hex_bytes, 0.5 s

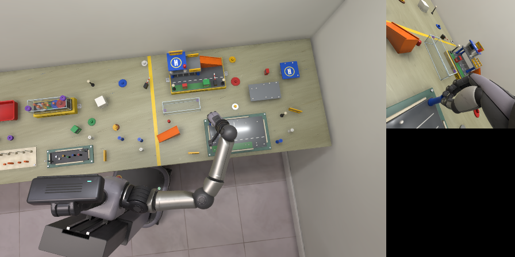R 87 1236 236, 0 100 2, -49 -2 87, 0, tips 13 32 104, 19 44 104, 5 46 104, -8 34 56. Base. Camera 1319, 0 99 16, 100 0 0

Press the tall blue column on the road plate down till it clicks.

80B82075D8008008009F37FF7B97F67FA8517EA7FC8797EE800800800800800800
